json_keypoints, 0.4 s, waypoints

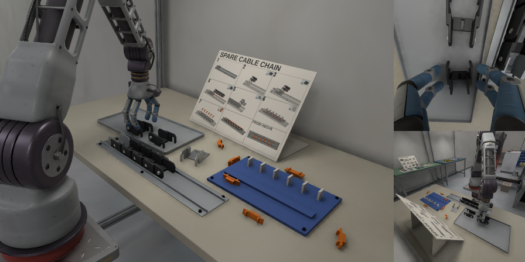R 753 296 893, 0 0 -100, -99 -16 0, 66, tips 18 -41 146, 18 41 146, -18 42 146, -18 -41 146. Base. Camera 154 -574 1341, 64 64 -42, 71 -70 3
{"arm": {"points": [752.3, 296.5, 1013.2, 794.8, 302.9, 893.3, 710.2, 289.4, 893.2], "thumb": [18.3, -40.8, 146.2], "index": [18.4, 40.8, 146.1], "middle": [-18.4, 41.5, 146.1], "ring": [-18.4, -41.0, 146.3]}, "base": [0.0, 0.0, 0.000]}

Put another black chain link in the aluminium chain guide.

{"arm": {"points": [751.8, 296.0, 994.7, 789.8, 301.3, 874.7, 714.1, 289.9, 874.7], "thumb": [18.3, -35.8, 146.1], "index": [18.4, 35.8, 146.1], "middle": [-18.4, 35.0, 146.1], "ring": [-18.4, -36.0, 146.3]}, "base": [0.0, 0.2, 0.000]}
